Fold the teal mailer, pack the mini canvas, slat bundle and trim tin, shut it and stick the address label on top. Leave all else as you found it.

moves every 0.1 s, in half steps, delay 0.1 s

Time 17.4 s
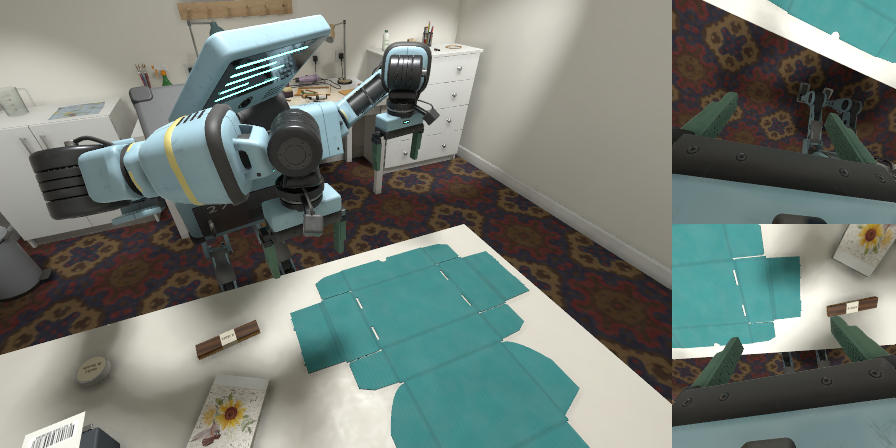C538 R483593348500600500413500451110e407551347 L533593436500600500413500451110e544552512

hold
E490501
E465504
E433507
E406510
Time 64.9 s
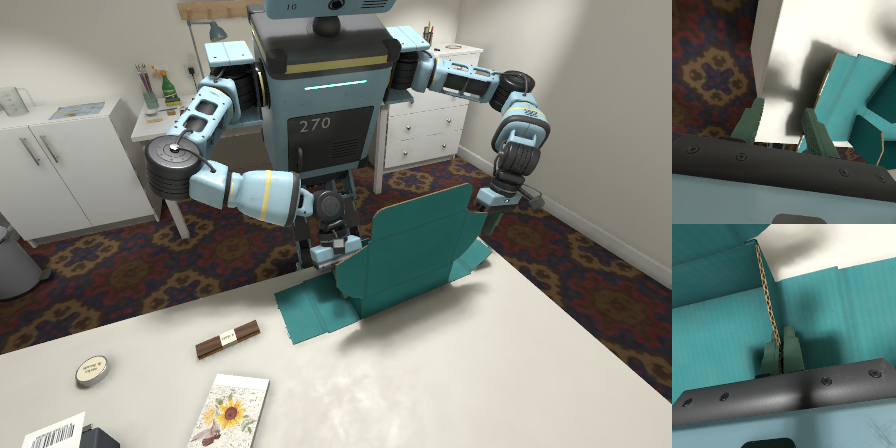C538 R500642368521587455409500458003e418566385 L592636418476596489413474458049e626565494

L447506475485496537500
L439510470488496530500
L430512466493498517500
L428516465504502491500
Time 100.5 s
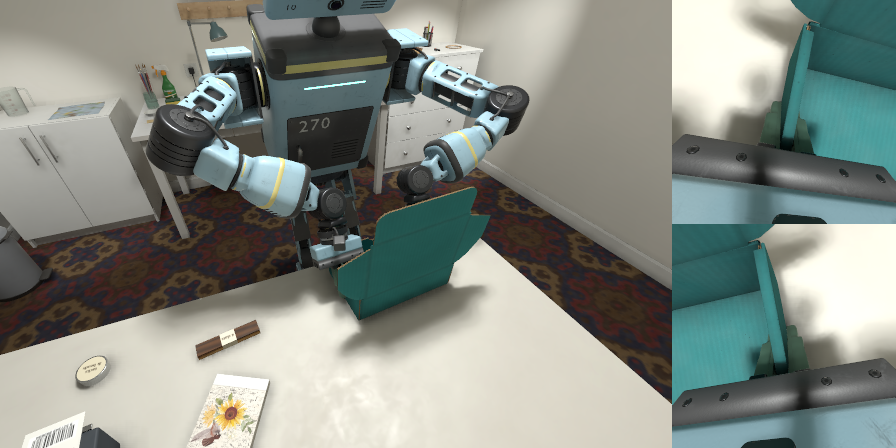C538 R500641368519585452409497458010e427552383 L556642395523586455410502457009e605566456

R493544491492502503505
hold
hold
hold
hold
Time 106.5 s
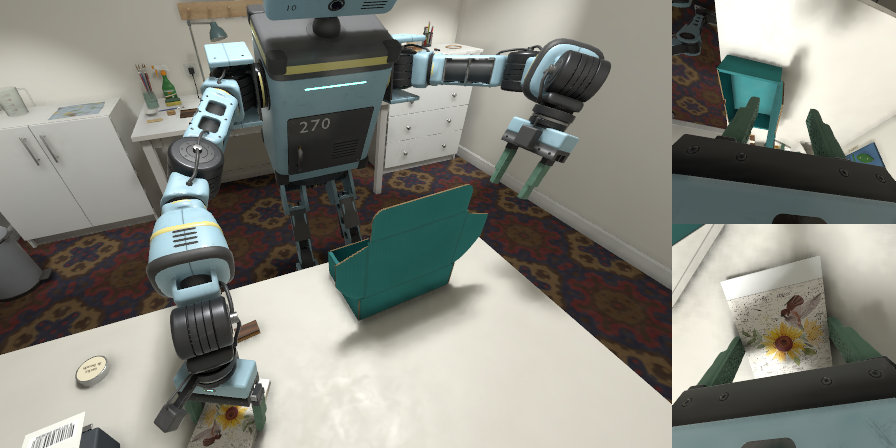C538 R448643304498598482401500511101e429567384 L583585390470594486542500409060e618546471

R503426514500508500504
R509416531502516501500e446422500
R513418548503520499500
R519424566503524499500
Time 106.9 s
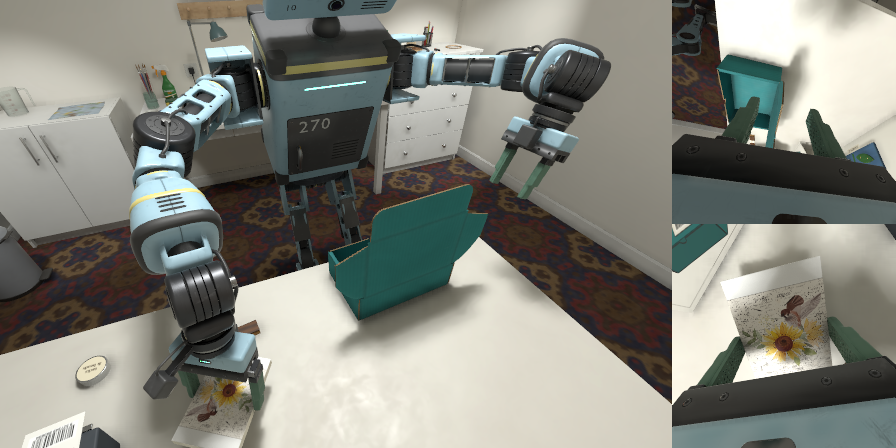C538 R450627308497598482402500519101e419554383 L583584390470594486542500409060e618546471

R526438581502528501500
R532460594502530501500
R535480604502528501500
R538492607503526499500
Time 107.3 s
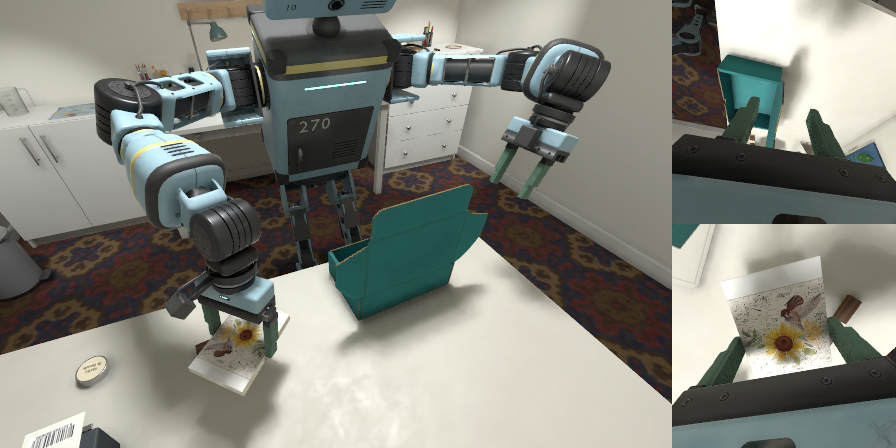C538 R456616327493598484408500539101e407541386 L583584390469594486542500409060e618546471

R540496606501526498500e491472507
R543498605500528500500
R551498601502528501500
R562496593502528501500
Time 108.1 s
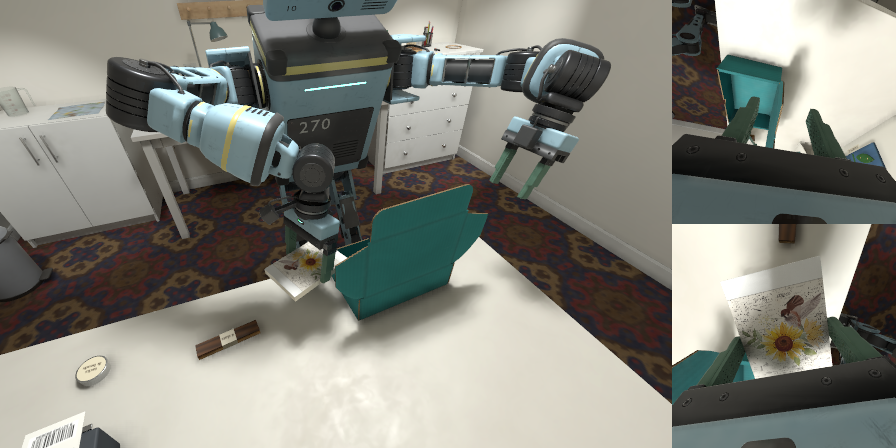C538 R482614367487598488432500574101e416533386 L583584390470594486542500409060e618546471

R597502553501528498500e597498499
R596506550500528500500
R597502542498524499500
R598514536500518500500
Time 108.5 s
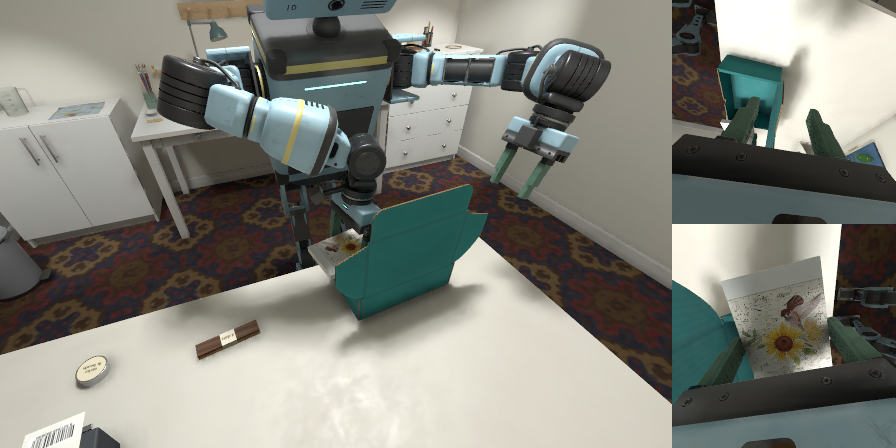C538 R503614379485598491449500586101e437532385 L583584390470594486542500409060e618546471

R593522526501514498500
R581536517501508498500
R565548510498504499500 L500500500
R537564504498502499500
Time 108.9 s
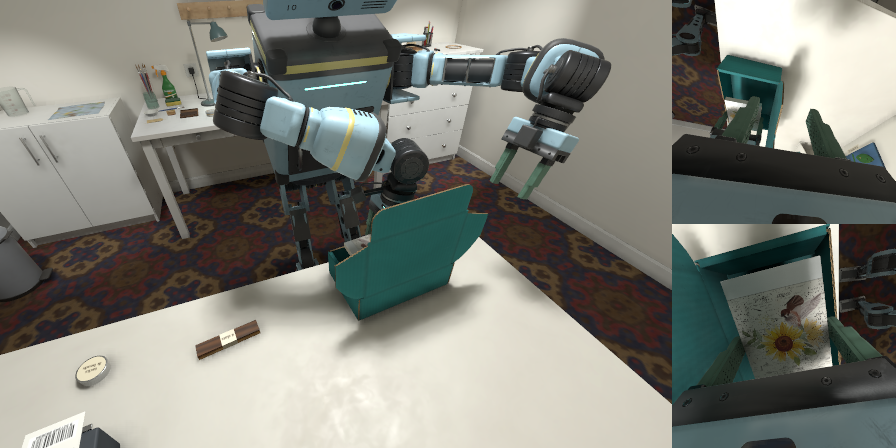C538 R522621384484598493458499591101e457539389 L583584390470594486542500409060e618546471

R513574501e523540507
R500578500
R498568499
R501550498
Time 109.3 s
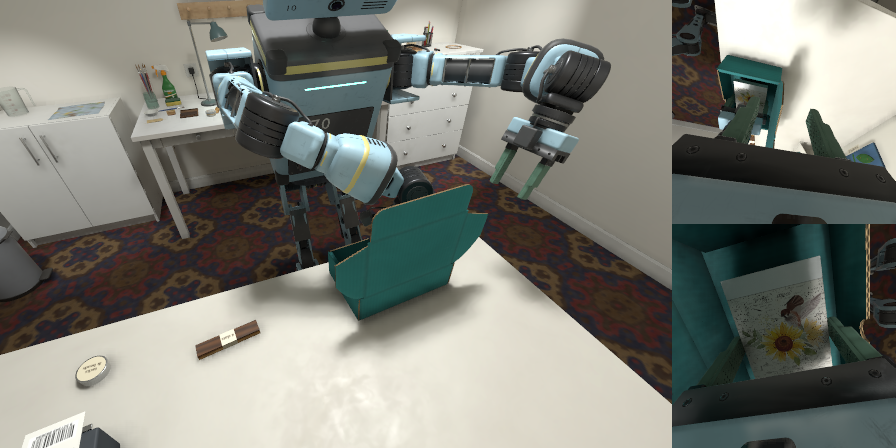C538 R525637384484598493458500591101e465549391 L583585390470594486542500409060e618546471

R500532500
R498516499
hold
hold
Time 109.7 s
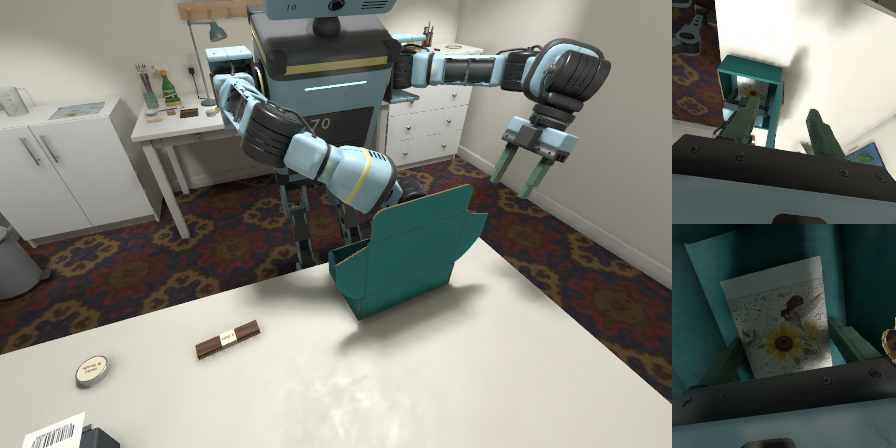C538 R526642384484598492458500591101e466554392 L583584390470594486542500409060e618546471

R498504499500500500510
hold
hold
R500500500
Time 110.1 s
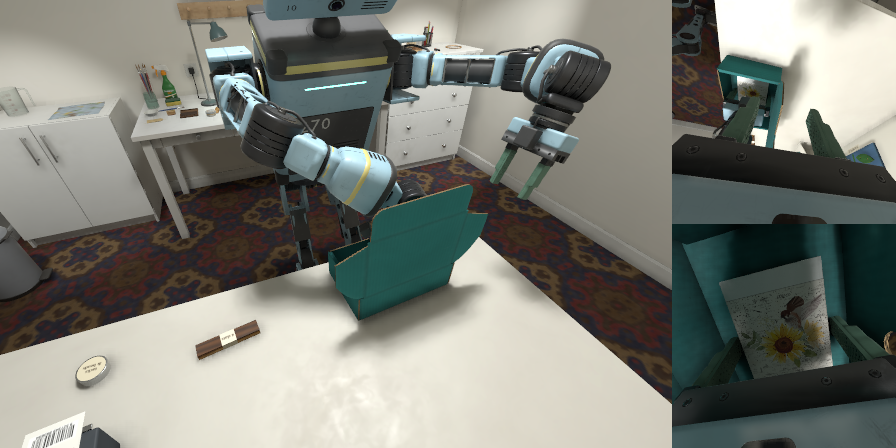C538 R525643384484598492458500591110e466554392 L583585390470594486542500409060e618546471

R500498500
R499468502
R499424504
R493398502
R482396502
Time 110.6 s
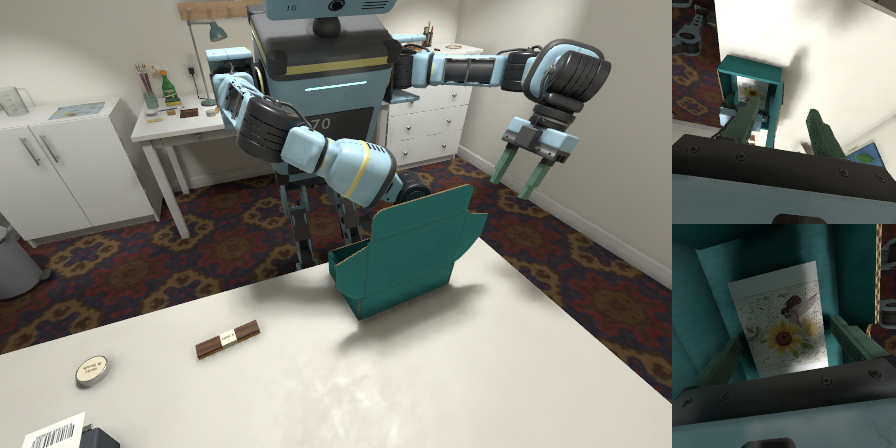C538 R525635384484598492458501591110e464549391 L583585390470594486542500409060e618546471

R447422492503500499500
R408454483e406452476
R384476474503500499500e387462477
R379486470503500497500e380476483
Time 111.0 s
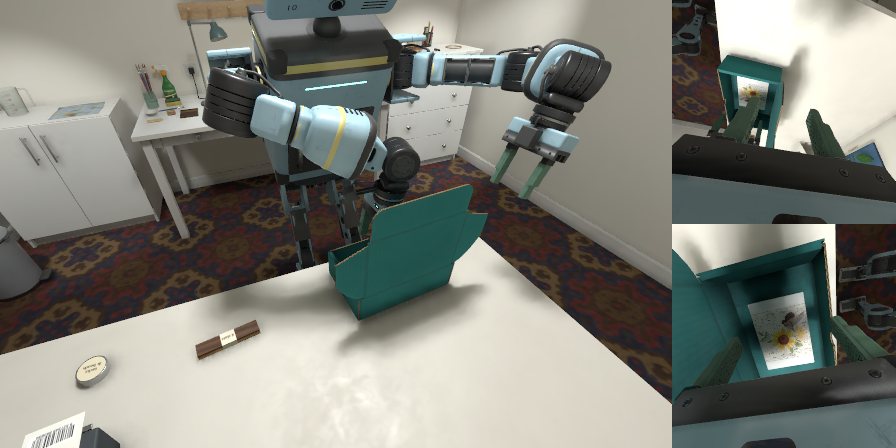C538 R514618383485599493458500591110e450536387 L584585390469594486542500409060e618546471

R378494465503500497500
R384494457501500496500
R386498451501500496500
R388500446503498497500e391504515
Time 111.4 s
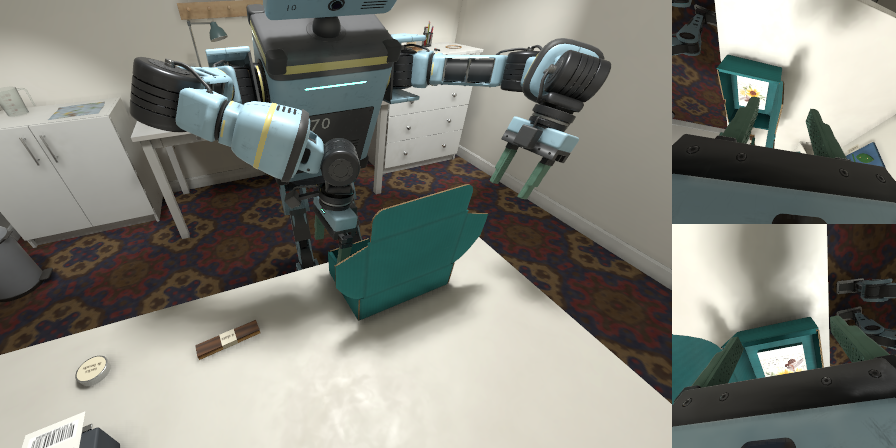C538 R487616375488599494458501591110e423533385 L583584390469594486542500409060e618546471

R391504443503498497500e401504522
R393506439502500494500
R398514432503500493500
R402526427505498493500
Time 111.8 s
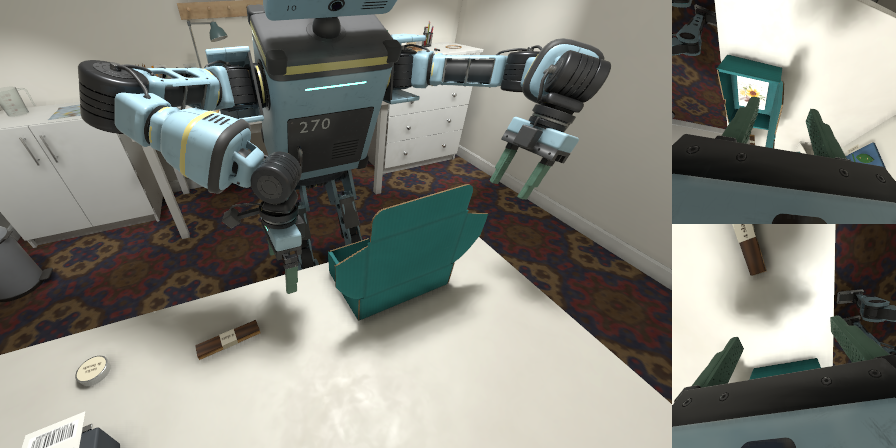C538 R463616363492600496457500590110e400535389 L583584390470594486542500409060e618546471

R410532424505498493500
R419538421504498491500e472528511
R443530441501498492500e488518504
R477512476
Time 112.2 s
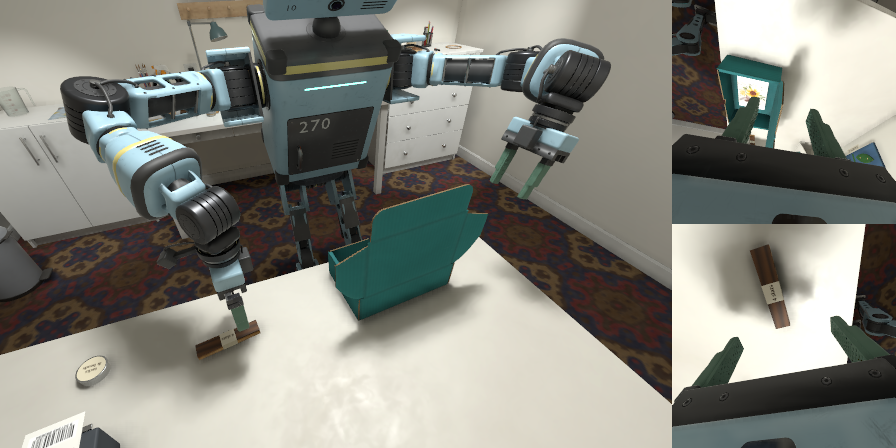C538 R443623346499600500456500590110e389542393 L583584390470594486542500409060e618546471

hold
hold
hold
hold
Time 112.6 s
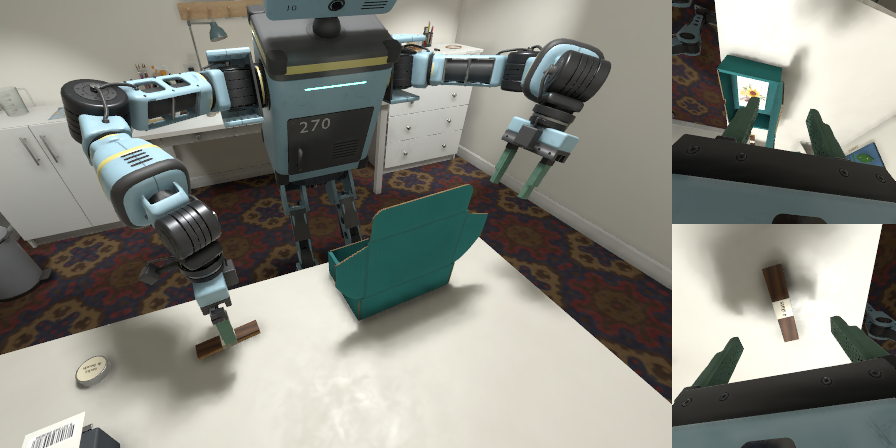C538 R440625343500600500455500590110e388542393 L583584390470594486542500409060e618546471

R494538498502498501460
R490572494502496501460
R491578494500498500460
R495562496498498499471
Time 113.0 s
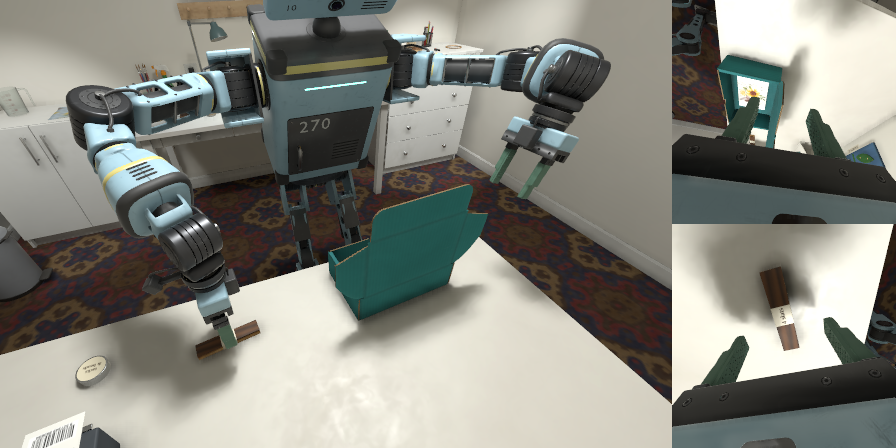C538 R438633342500600501454499589087e390546392 L583585390470594486542500409060e618546471

R498546499
R500532500500500500500
R502518501
R500506500
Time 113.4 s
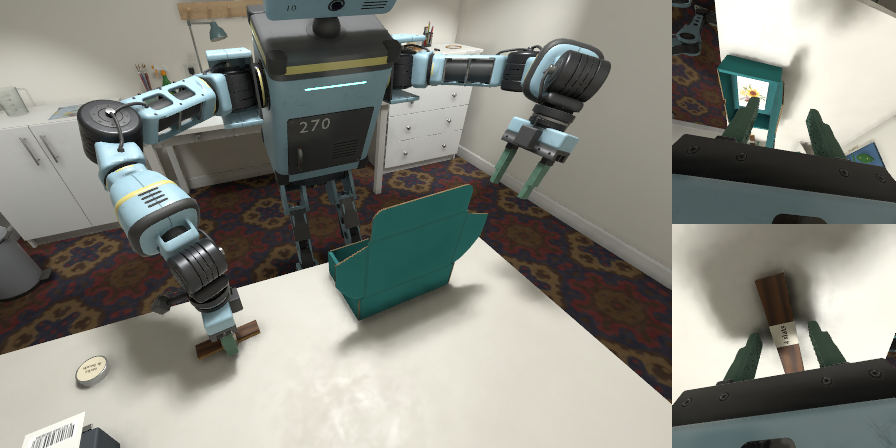C538 R438643342500600500453500588058e392552391 L583584390470594486542500409060e618546471

hold
hold
hold
hold
R500500500500500500464
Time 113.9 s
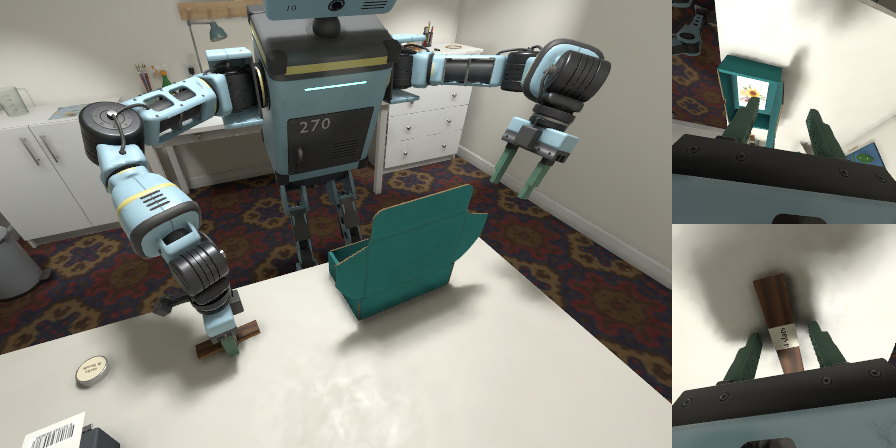C538 R438644342500600500453500589058e392552391 L583584390470594486542500409060e618546471

hold
hold
hold
hold
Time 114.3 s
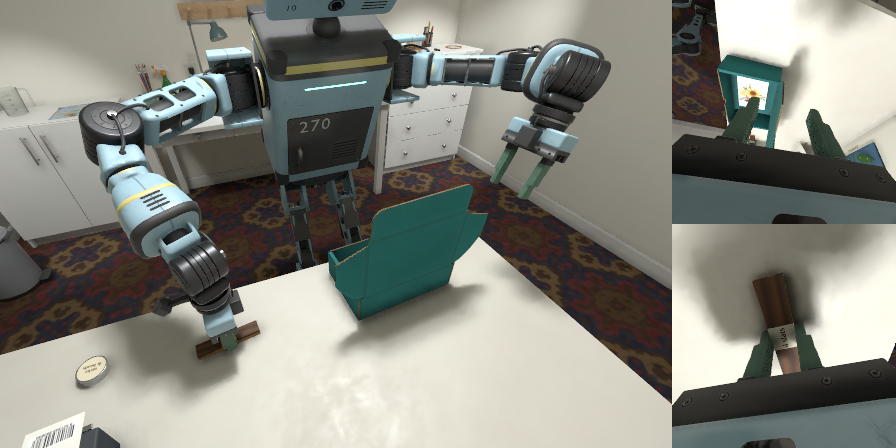C538 R438644342500600500453500589027e392552391 L583585390470594486542500409060e618546471

hold
R500482500500500500493
R502452501500500500504
R511422504e486458509
R523404513500498500500e491452507
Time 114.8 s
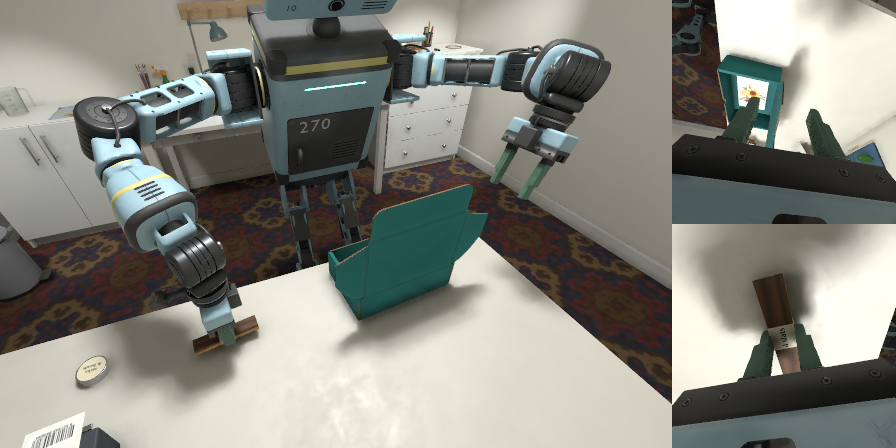C538 R438637342500600500453500589027e391550391 L583585390470594486542500409060e618546471

R538406523500496500500e495454507
R555418534500494500500
R570440547502494501500
R583464558502494501500
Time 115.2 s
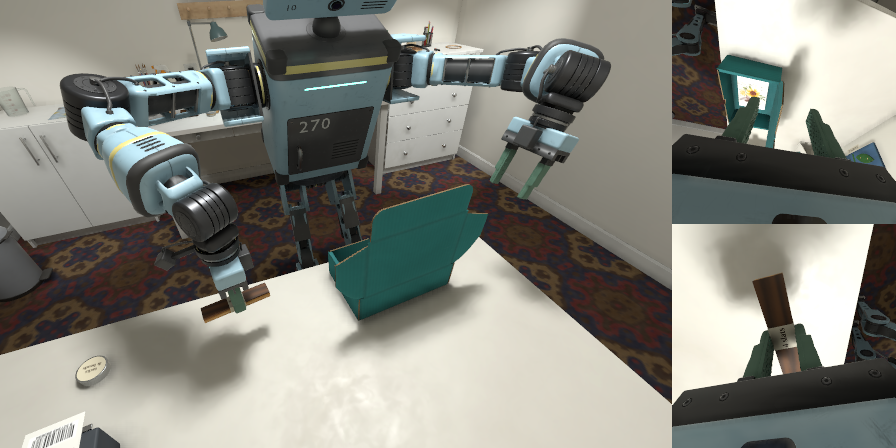C538 R448618348500600499451501587027e390540393 L583584390470594486542500409060e618546471

R589484563500494500500
R592494562500494500500e555480481
R593498558502494501500
R598498556500494500500
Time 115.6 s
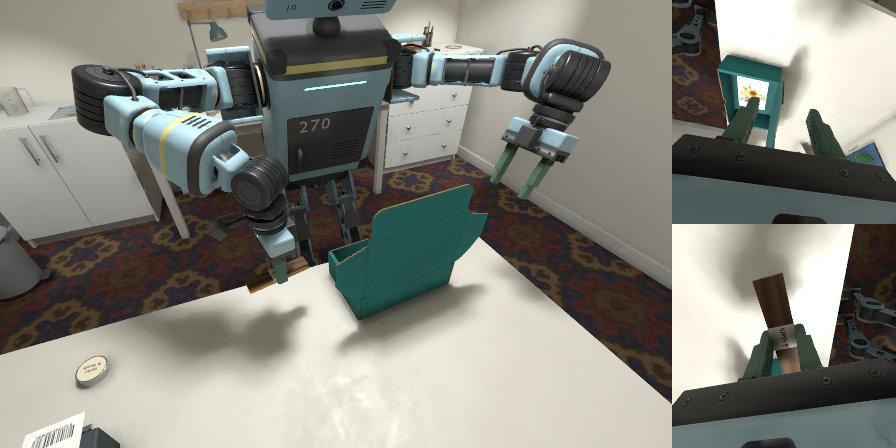C538 R468614362500600500447500585027e399536390 L583584390470594486542500409060e618546471

R597500553501494498500
R599498549
R600500547500496500500e591494488
R597502549500494500500e595492494
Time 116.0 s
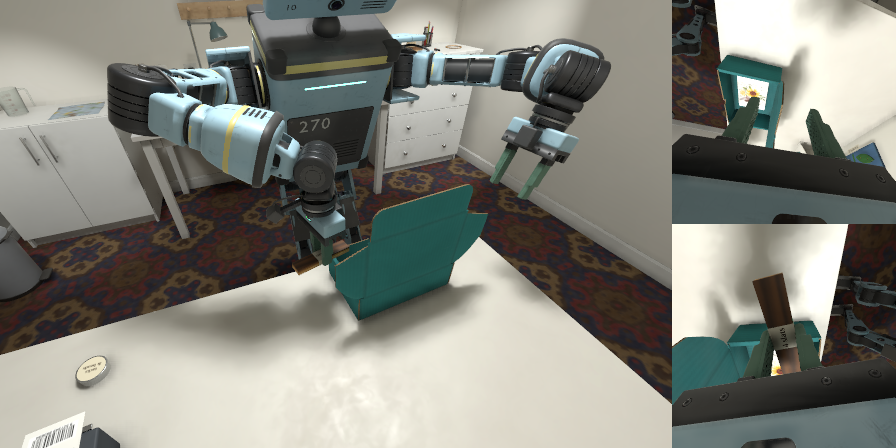C538 R490614373500600500444500583027e416534385 L583585390470594486542500409060e618546471

R595504548
R593510549501498498500
R585522551500498500500
R580526548498498499500
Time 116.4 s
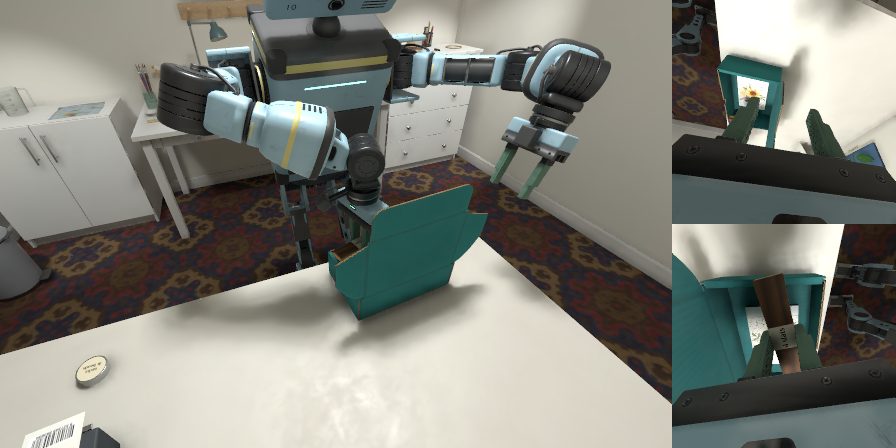C538 R511616384500600500441499581027e436535385 L583585390470594486542500409060e618546471

R563540542
R535562525501498498500
R513574510e529540503
R506576502
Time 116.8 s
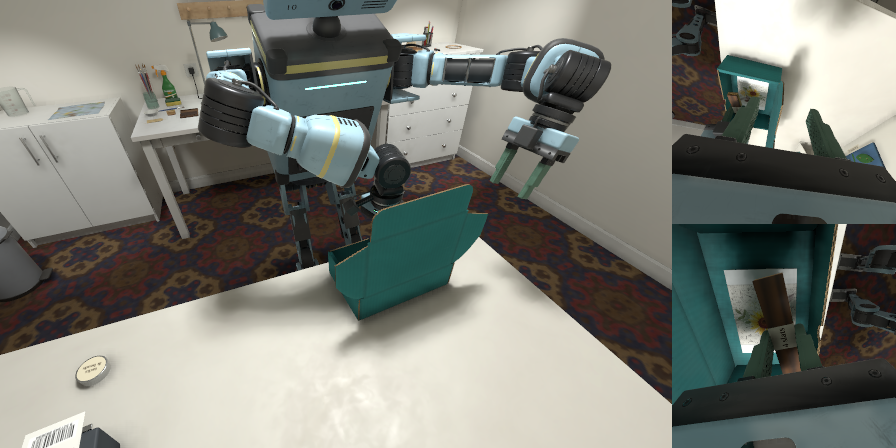C538 R522627391500600500440500580027e451541386 L584585390470594486542500409060e618546471

R500562500
R499546502
R500526500
hold
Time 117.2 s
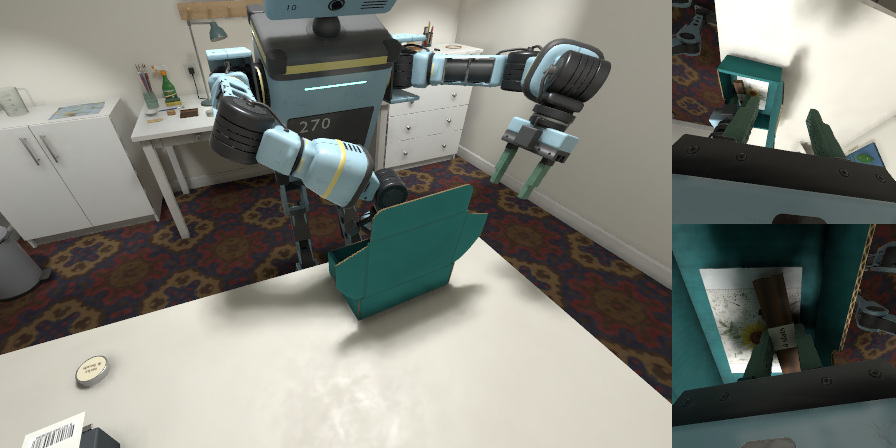C538 R522639392500600500440500580027e454549387 L583584390470594486542500409060e618546471

hold
hold
R498500499500500500517
hold
hold
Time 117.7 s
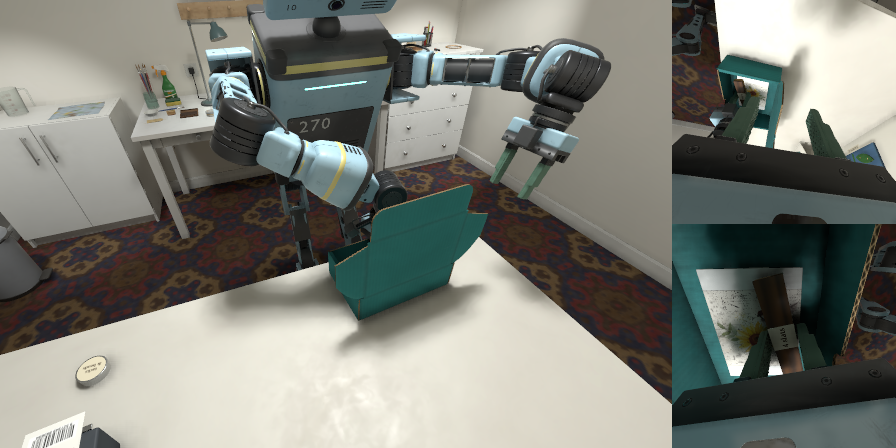C538 R522640391500600500440500580040e454550387 L583585390470594486542500409060e618546471

hold
R500474500
R501428503
R486400497
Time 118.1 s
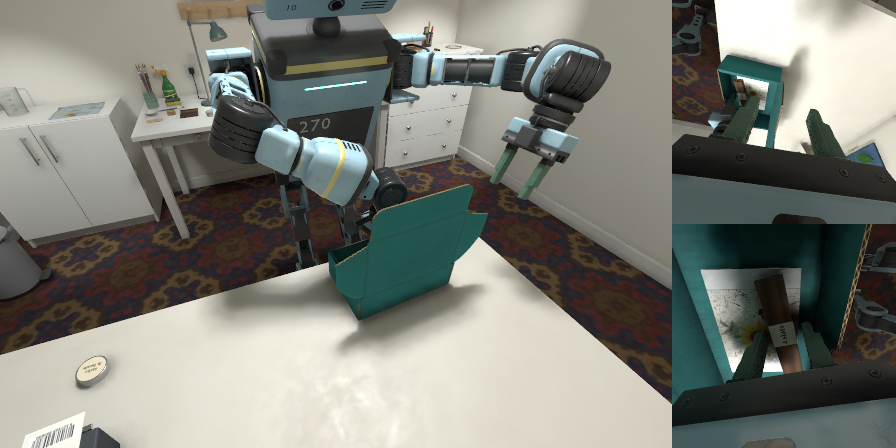C538 R522636391500600500440500580044e454549387 L583585390470594486542500409060e618546471

R460402487499502502500
R430426470e428442493
R400460454499504504500e402462492
R381482443499504504500e389484493
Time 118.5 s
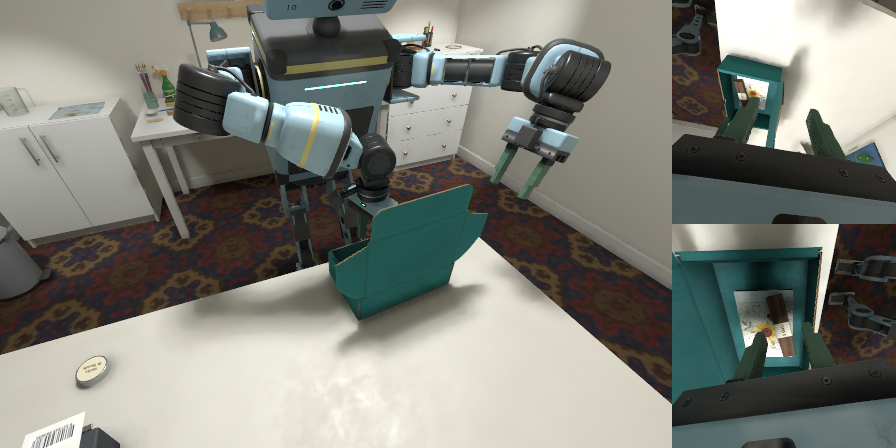C538 R511617387500600499441501581044e443535385 L583585390469594486542500409060e618546471

R374492442499504504500e386490501
R374494444498506506500e391490509
R376496445498506506500
R375500447498506506500
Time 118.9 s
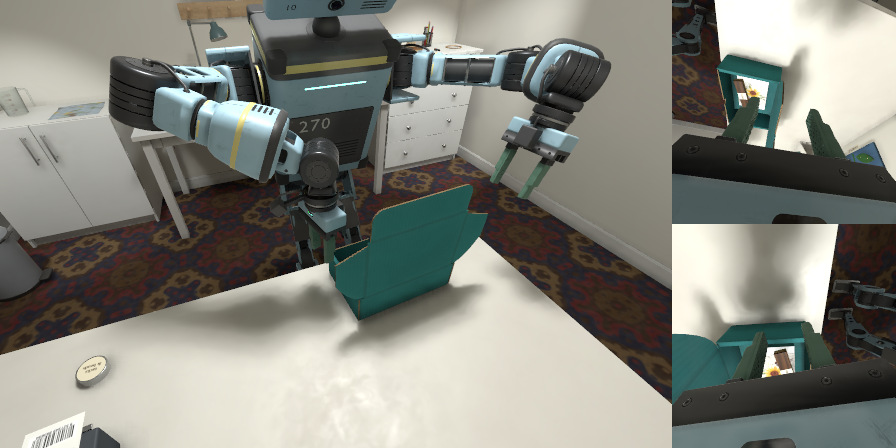C538 R483615374497600498445500583044e417532386 L583584390470594486542500409060e618546471

R375502447498508506500
R374502444496508505500e410506532
R376506443496506505500e413522535
R377508441498504506500e420534535
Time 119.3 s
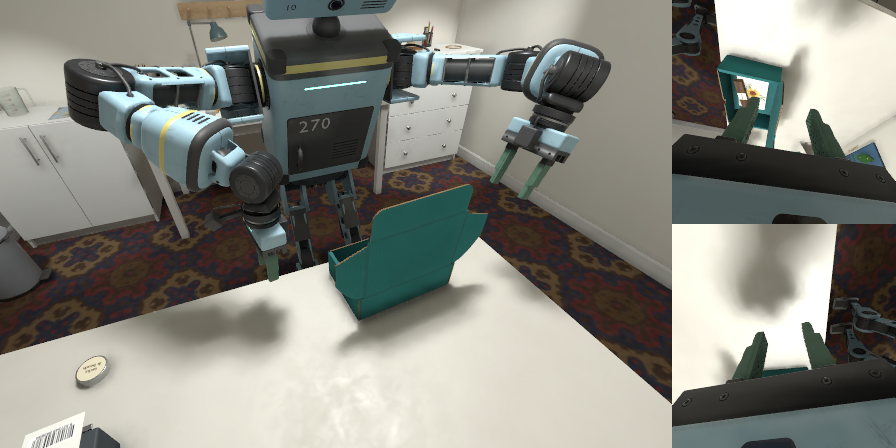C538 R456616363493600496449500586044e395534391 L583585390470594486542500409060e618546471

R377510441498504506500e430526537
R377512441498506506500e444520534
R379514442498506506500e451526532
R381512441497504503500e459528529
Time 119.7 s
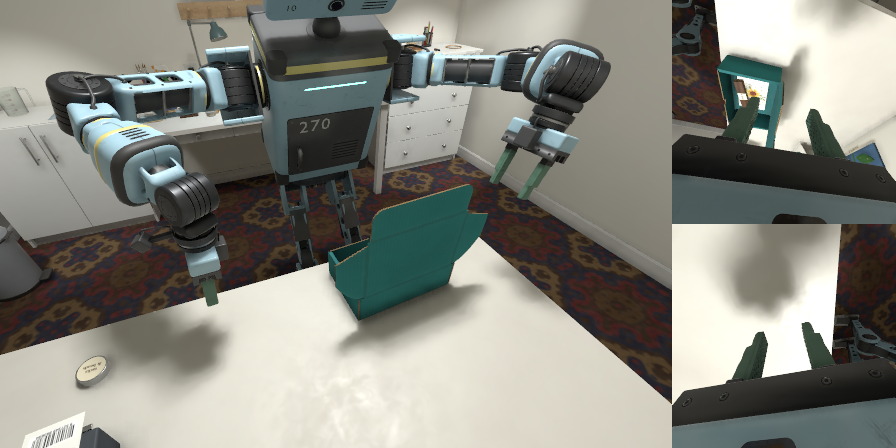C538 R428618350490599495452500588044e379540399 L583585390470594486542500409060e618546471

R378514439497504503500e470522523
R378514439496504505500e482514514
R380512440496506505500
R379514442498506506500
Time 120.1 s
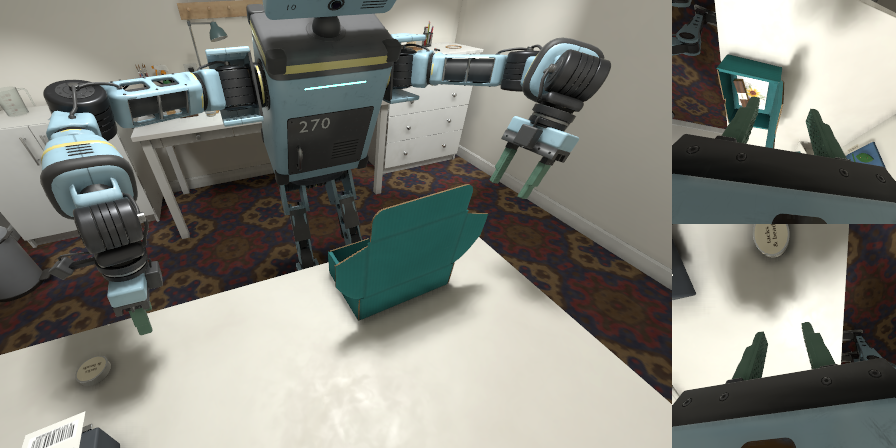C538 R401621337487599494455500589044e372545404 L583584390470594486542500409060e618546471

R378512439498504506500
R407510453497502503500
R457504477497502501500
hold
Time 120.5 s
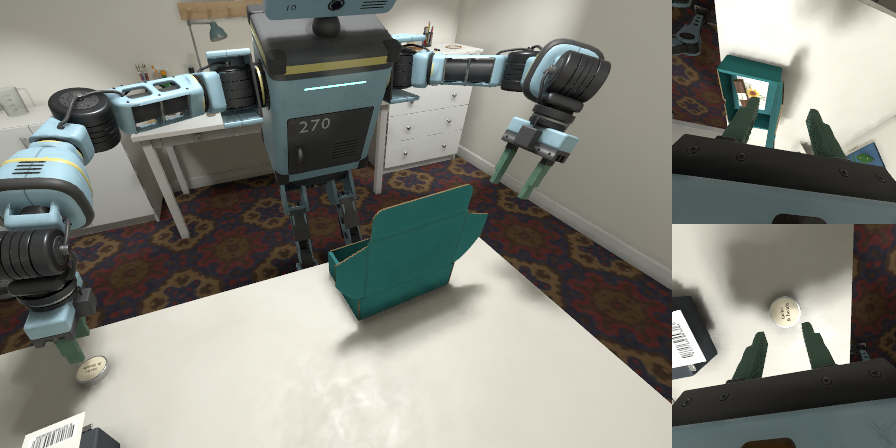C538 R378624326485599493458500591044e373548403 L583585390470594486542500409060e618546471

hold
hold
R501500498
R499506497500500500538
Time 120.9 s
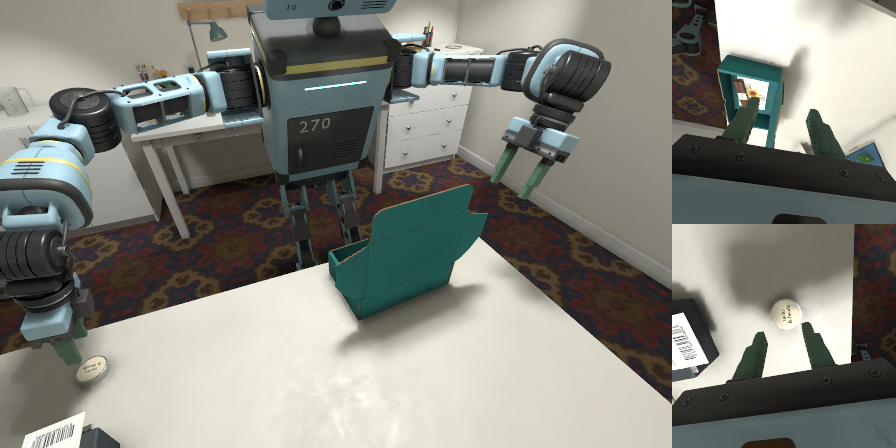C538 R378623326484598493459500591044e374548403 L583584390470594486542500409060e618546471

R494538498
R490572498
R492578499
R496564499e518520488
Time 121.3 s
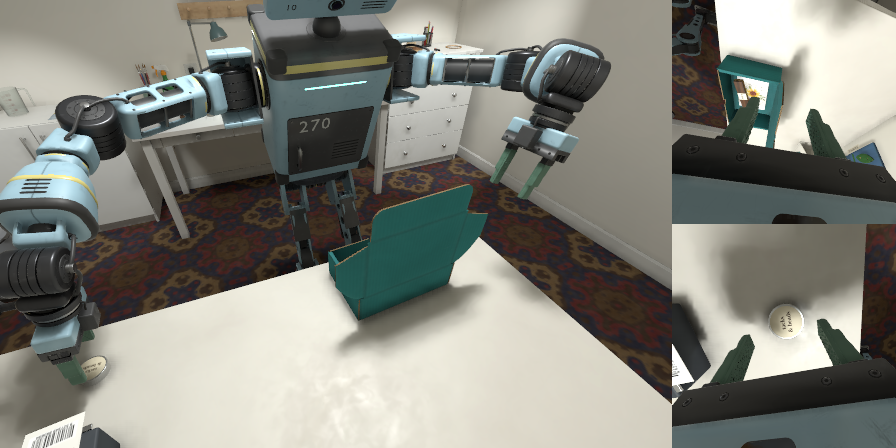C538 R377634326484598493459500591082e376552401 L583585390470594486542500409060e618546471

R500548500
R500534500
R500518500
hold
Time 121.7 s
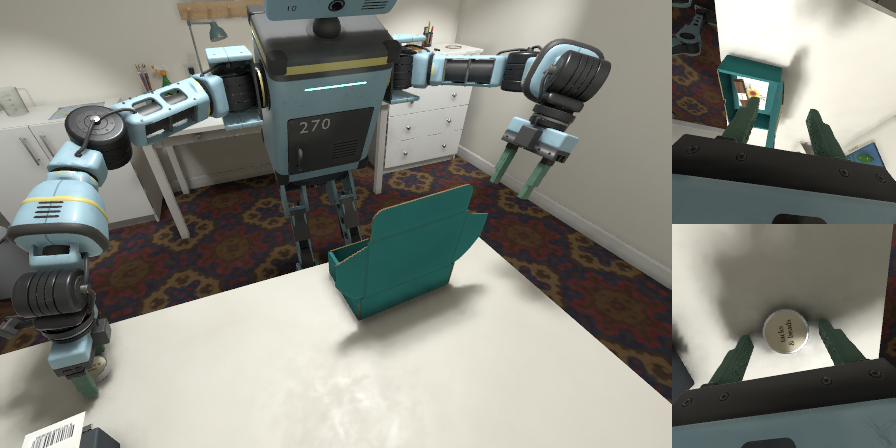C538 R377643326484598493459500591082e379556399 L583584390470594486542500409060e618546471

hold
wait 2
R500500500500500500466
hold
hold
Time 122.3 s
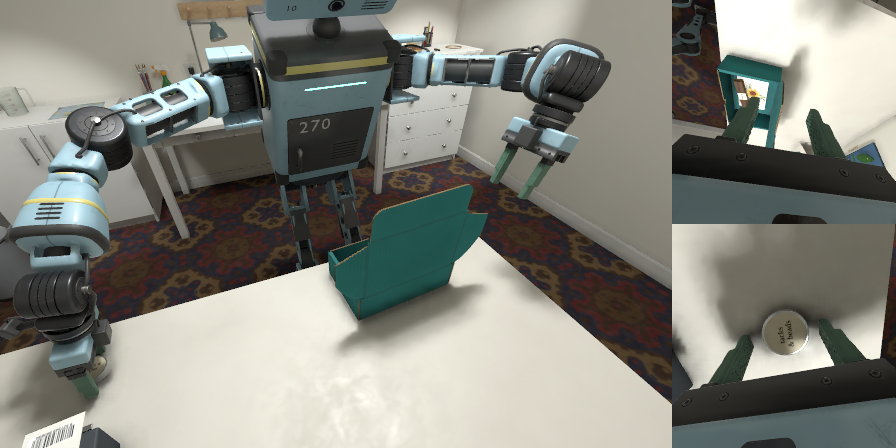C538 R377644326484598493459500591080e379556399 L583585390470594486542500409060e618546471

hold
hold
hold
R500494500500500500494
R502466501500498500500
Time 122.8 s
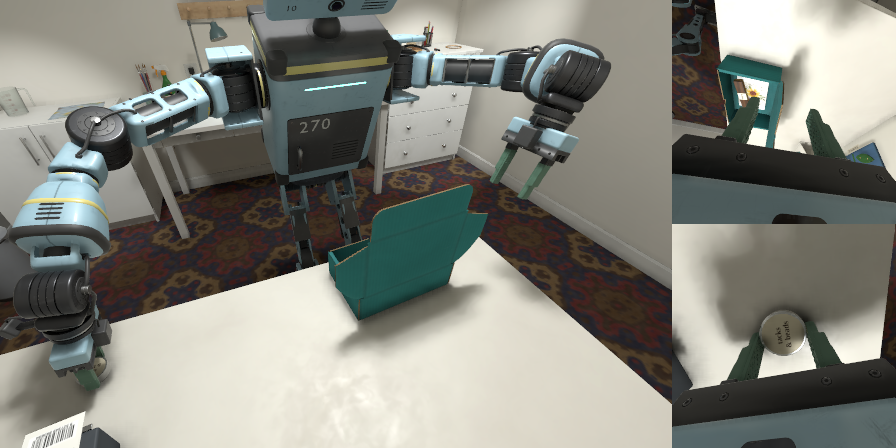C538 R377644326484598493459500591052e379556399 L583585390470594486542500409060e618546471

R506434502500496500500
R519412505500488500500
R537404510500480500500
R559412519500476500500
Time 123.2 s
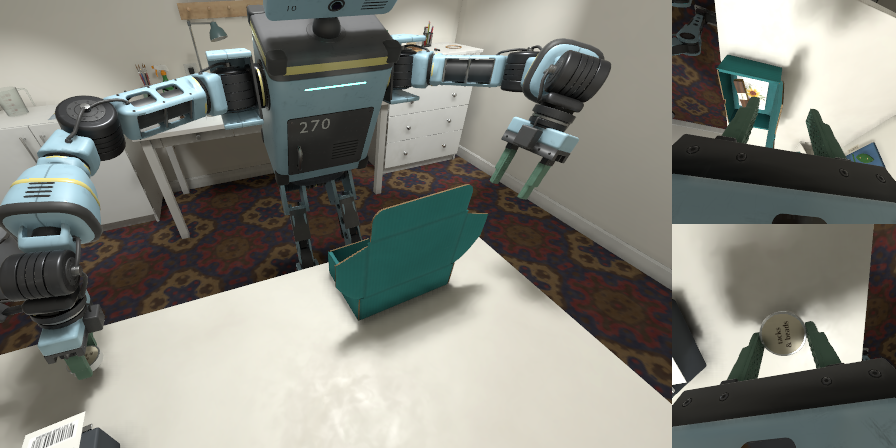C538 R379631326485598492454500589052e375551402 L583584390470594486542500409060e618546471

R575432529502474501500
R588462539502474501500e493478508
R598482545501474498500
R602494546501476498500
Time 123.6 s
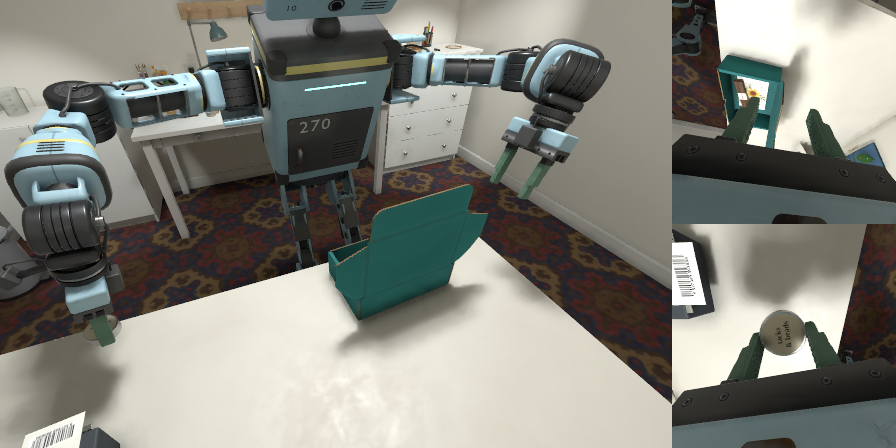C538 R395616332486598489438500578052e371545406 L583584390470594486542500409060e618546471

R600500547502476501500
R601500548502476501500
R601498548501476498500e523490481
R603498549501474498500e528484479
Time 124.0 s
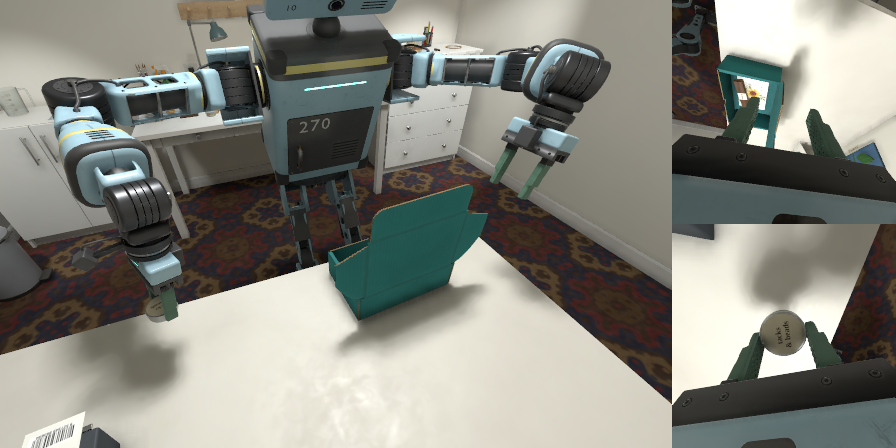C538 R417615342488598486425500566052e373543404 L583585390470594486542500409060e618546471

R601498548501476498500e536484473
R601498548500476500500
R601500548502476501500
R602498546503476499500
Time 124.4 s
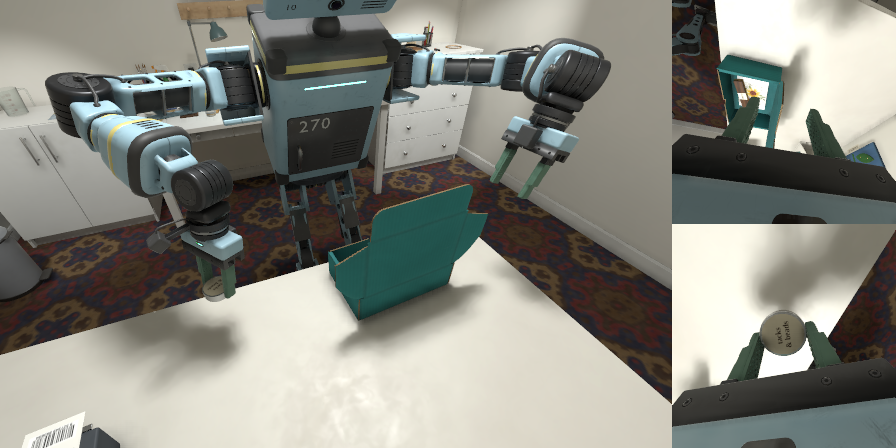C538 R439615353491598484413500550052e380540399 L583585390470594486542500409060e618546471

R601498548501476498500
R600498546500476500500e566486468
R602500546500476500500e581482467
R603500544500476500500
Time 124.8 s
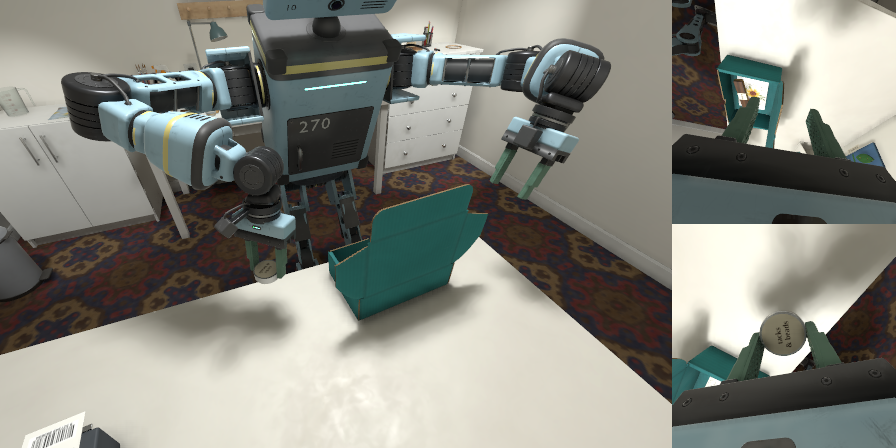C538 R462614363494598483406500533052e394538391 L583585390470594486542500409060e618546471

R604500543501476498500
R604500543501476498500
R602500542500476500500
R604500541500476500500e596494490
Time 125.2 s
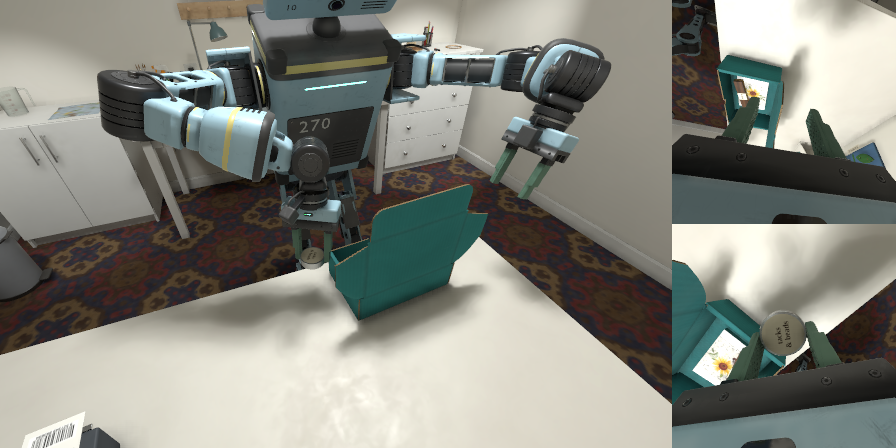C538 R485614373497598483401500515052e413537385 L583585390470594486542500409060e618546471

R605502534500478500500
R605508524500482500500
R600516513501486498500
R596522501499488497500
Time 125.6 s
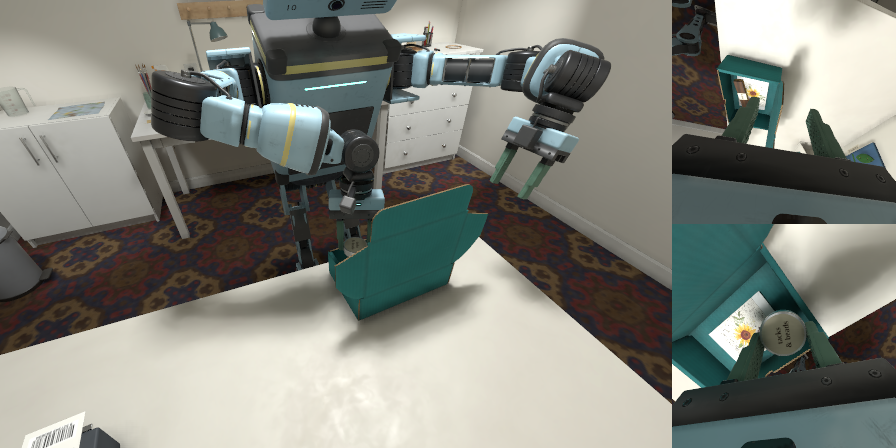C538 R508615380499599483400499499052e436538384 L583584390470594486542500409060e618546471

R588528494499490497500
R560548494498494499500
R532568495
R512576496
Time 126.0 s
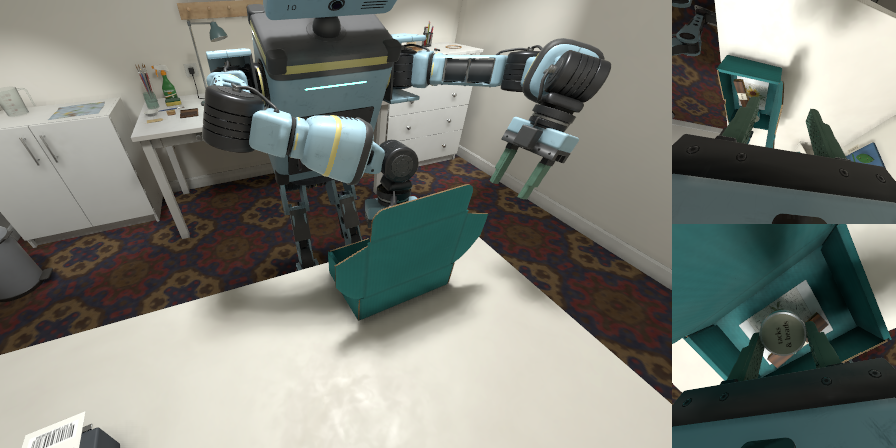C538 R526622380501599483400499492052e453545387 L584585390470594486542500409060e618546471

R501572498e516536504
R498556499
R498536499
R500518500
